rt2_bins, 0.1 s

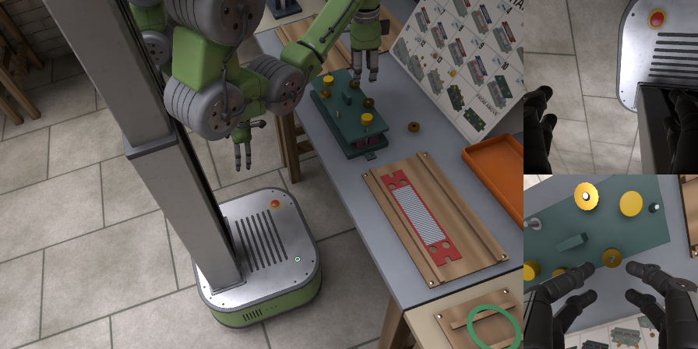R 415 -25 917, 0 -1 -100, 35 94 -1, 34, tips 19 -25 146, 18 25 147, -18 25 146, -18 -25 146. L 66 215 525, -24 12 -96, -2 -99 -12, 126, tips 18 74 147, 18 -74 147, -18 -74 147, -18 74 147. Base. Camera 21 -769 1601, 7 62 -78, 94 -30 -15

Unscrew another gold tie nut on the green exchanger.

0 128 128 120 127 128 127 186 128 128 128 128 128 128 128 128 128 128 128 128 128 128 128 128 128 128 0 128 128 128 128 128 128 128 128 128 128 128 128 128 128 128
